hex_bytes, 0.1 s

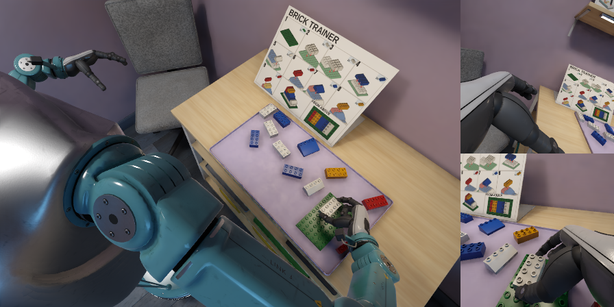R 271 714 185, -42 75 50, 77 0 64, 39, tips 17 9 125, 15 81 125, 6 45 63. L -410 528 585, 85 41 -33, -39 8 -92, 96, tips 15 12 123, 21 -106 124, 4 -106 125. Base. Camera 748, -5 88 47, 100 5 0

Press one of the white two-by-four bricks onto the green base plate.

8047F8805800800800C13800800800800800800800800800800800800800800800000800800800800800800800800800800800800
